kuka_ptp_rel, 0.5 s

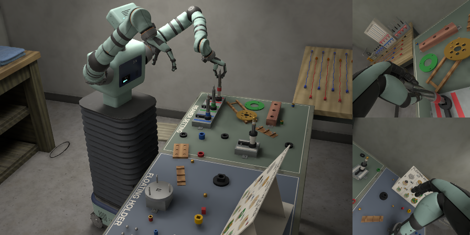R joints 120 63 -58 51 123 -122 57, 579 -330 1366, 0 0 -100, 100 0 0, 81, tips 13 -10 103, 18 89 104, 3 90 105. L joints 130 77 -119 120 103 -91 135, 488 285 1070, 0 0 -100, -75 -66 0, 10, tips 13 -28 104, 20 -52 105, 5 -48 105. Torso joints 248. Base. Camera 1468 -1499 1952, -51 71 -49, 82 57 -3

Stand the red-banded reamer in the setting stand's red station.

L: PTP_REL {A1 -0.96, A2 -0.23, A3 -0.17, A4 0.39, A5 -1.26, A6 0.61, A7 0.77}
L: GRIP(0.0)
